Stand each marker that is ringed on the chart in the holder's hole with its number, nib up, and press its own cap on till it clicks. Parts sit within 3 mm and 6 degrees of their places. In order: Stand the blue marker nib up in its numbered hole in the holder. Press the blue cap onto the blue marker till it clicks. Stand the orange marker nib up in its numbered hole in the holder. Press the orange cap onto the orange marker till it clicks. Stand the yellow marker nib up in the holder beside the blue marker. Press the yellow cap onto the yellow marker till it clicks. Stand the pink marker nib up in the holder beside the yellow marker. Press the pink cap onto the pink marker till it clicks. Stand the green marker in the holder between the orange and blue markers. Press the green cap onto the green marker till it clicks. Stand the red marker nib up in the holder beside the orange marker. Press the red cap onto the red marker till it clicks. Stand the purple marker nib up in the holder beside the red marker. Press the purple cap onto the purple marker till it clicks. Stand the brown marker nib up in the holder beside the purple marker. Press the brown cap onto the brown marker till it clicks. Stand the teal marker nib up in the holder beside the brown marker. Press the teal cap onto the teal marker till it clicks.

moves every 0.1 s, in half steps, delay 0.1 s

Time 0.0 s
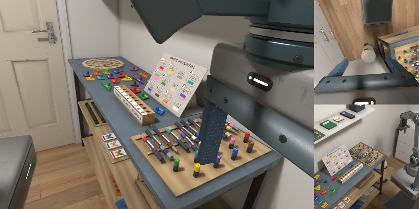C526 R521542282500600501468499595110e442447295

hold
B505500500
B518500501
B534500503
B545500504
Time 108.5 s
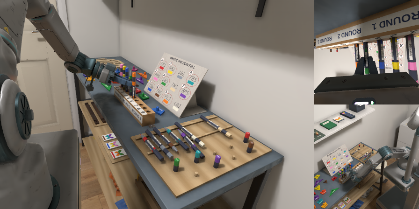C526 R477579450592537512486501599012e414493384

R500518500
hold
hold
R500500500
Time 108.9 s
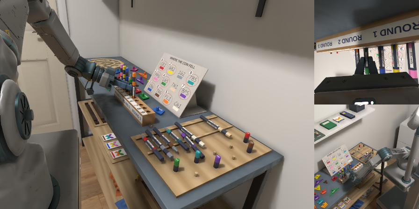C526 R477581450592537512486501599012e414494384

hold
R500500500500500500510
R500500500500500500509
hold
hold
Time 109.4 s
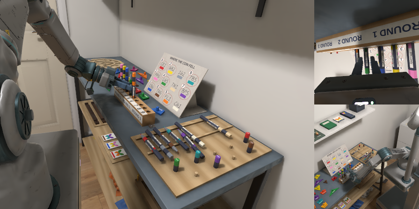C526 R477582451592537512486501599021e414494385

R499498498
R489490498
R473480497
R455468492
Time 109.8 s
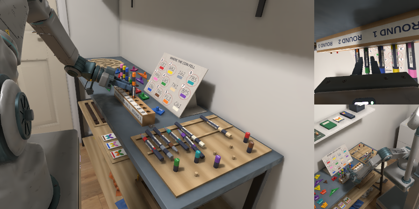C526 R475580450592537512486501599021e413493383

R448460491
R465472495
R489490498
hold
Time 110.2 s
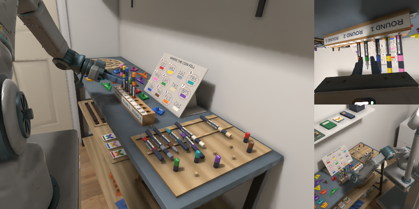C526 R467574449592538512486501599021e411489380

R502500499
R501498496500500500505
R503494480499500504500
R507488459500498511500
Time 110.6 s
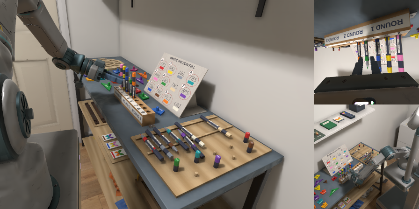C526 R467574448592538512486502599026e411487379

R512486443498496520500
R514488431495494529500
R519492428493492534500
R522494424494492536500
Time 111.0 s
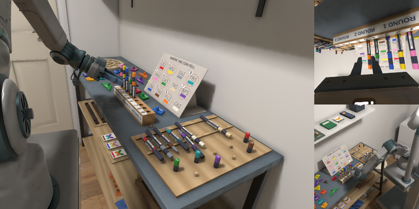C526 R469571436584553515482501598026e418471368

R527498425494492536500
R530500424493492534500
R534504422491492535500
R539508423491492535500
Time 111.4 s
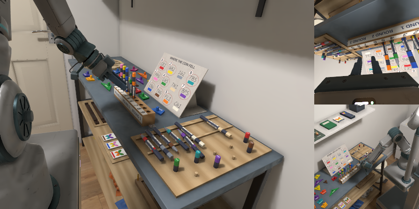C526 R475571419566573517476500597026e432457353

R544510421490492533500
R548514420490492533500
R552516418490492533500
R556518419490490531500
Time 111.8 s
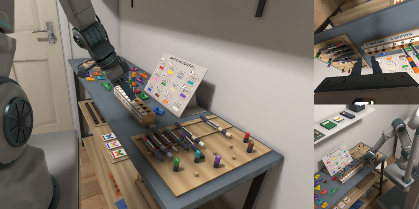C526 R485573402545588515469500595026e446451341

R558518418488490527500
R558518418490490525500
R558518418490490525500
R559516416491490522500
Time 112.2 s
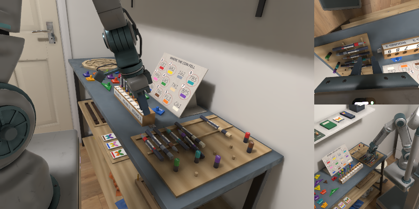C526 R497577385525596511463499593026e459449333

R559514414490488520500
R556514412490488519500
R554512413491490518500
R551512414491490516500
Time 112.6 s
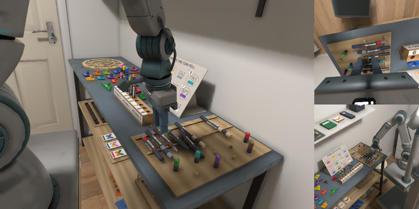C526 R510580367509599506456499590026e471450325

R540522427492492513500
R528532448495494510500
R515532471498496505500
R506524487498498501500
